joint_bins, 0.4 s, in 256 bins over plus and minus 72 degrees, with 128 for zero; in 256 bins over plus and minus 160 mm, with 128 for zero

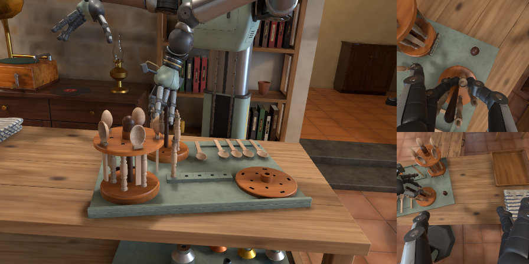R joints 102 79 -80 128 -74 0 -152, 522 -302 355, 52 25 -81, 42 -91 -1, 126, tips 0 -76 145, 23 103 129, 0 74 147, -23 103 129. L joints 104 16 -118 102 -49 -10 -133, 565 -15 156, 31 -22 -92, -61 -79 -2, 11, tips 0 15 145, 23 -84 143, 0 -13 147, -23 -86 142. Torso joints 824. Base. Camera 1376 484 451, -86 -36 -35, -41 91 6

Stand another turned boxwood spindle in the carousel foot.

128 128 128 128 128 128 128 255 128 128 128 128 128 128 128 128 128 128 128 128 127 128 127 127 129 127 127 0 128 128 128 128 128 128 128 128 128 128 128 128 128 128 128 128
